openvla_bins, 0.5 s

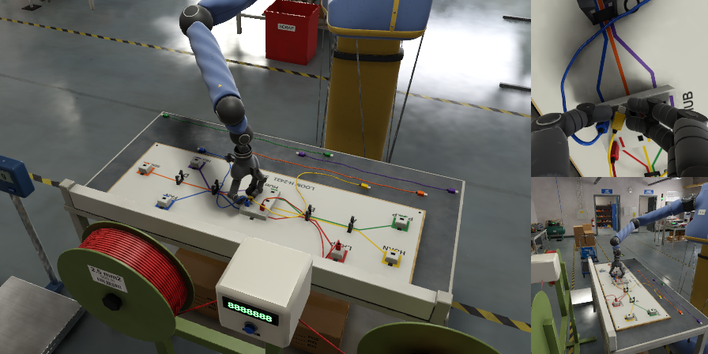R -65 74 1670, 5 81 59, 68 -46 57, 20, tips 0 -22 159, 15 20 160, -15 20 160. Base. Camera 1184, 0 -76 -64

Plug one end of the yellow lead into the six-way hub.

128 128 128 128 128 128 14 128 133 128 128 122 128 128 123 128 128 128 128
